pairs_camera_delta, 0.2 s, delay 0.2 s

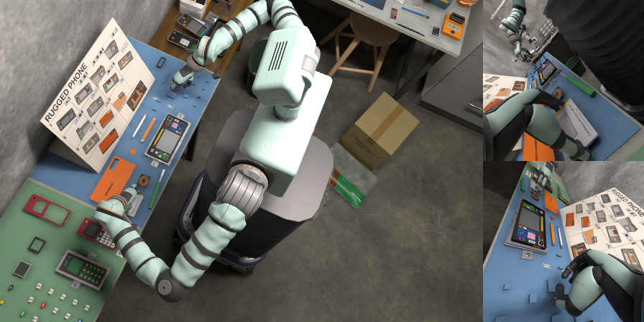R -218 -264 1628, -17 36 92, -87 38 -31, 5, tips 14 27 91, 15 52 92, 5 36 62. L -368 138 1492, -17 35 92, -36 84 -39, 77, tips 15 7 104, 18 -84 106, 3 -82 106. Base. Camera 2297, 17 -36 -92

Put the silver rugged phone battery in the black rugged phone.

R: position x=+0 y=+0 z=+0 grip=-1 thumb thumb_x=+0 thumb_y=+0 thumb_z=+0 index index_x=+0 index_y=+0 index_z=+0 middle middle_x=+0 middle_y=+0 middle_z=-1 | L: position x=+6 y=-12 z=-10 grip=-15 thumb thumb_x=-1 thumb_y=-5 thumb_z=+1 index index_x=+0 index_y=-1 index_z=+0 middle middle_x=+0 middle_y=+4 middle_z=+0 | base forward=+0 left=+0 turn_left=+0.0
